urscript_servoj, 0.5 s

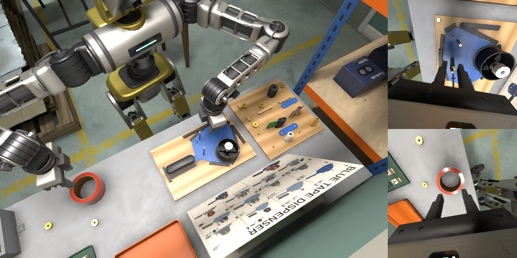R joints 112 102 -96 129 -84 105 -45, 264 -406 1005, 0 0 -100, -96 29 0, 44. L joints 84 29 -89 114 85 -90 -23, 365 63 919, -1 -1 -100, 95 -30 0, 25. Torso joints 401. Base. Camera 653 -209 1659, -38 26 -89, 61 79 -3
servoj([1.9554, 1.7879, -1.6725, 2.2543, -1.4607, 1.8340, -0.7934]) # right
rq_move(153) # right
servoj([1.4680, 0.5124, -1.5511, 1.9823, 1.4860, -1.5644, -0.4041]) # left
rq_move(197) # left
set_torso([0.401])
set_base([0.000, 0.000, 0.0000])

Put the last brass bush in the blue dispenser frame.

servoj([1.9506, 1.7905, -1.6794, 2.2563, -1.4677, 1.8250, -0.7952]) # right
servoj([1.5782, 0.6583, -1.4486, 1.9175, 1.6232, -1.6745, -0.4547]) # left
set_torso([0.404])
set_base([0.000, 0.000, -0.0002])
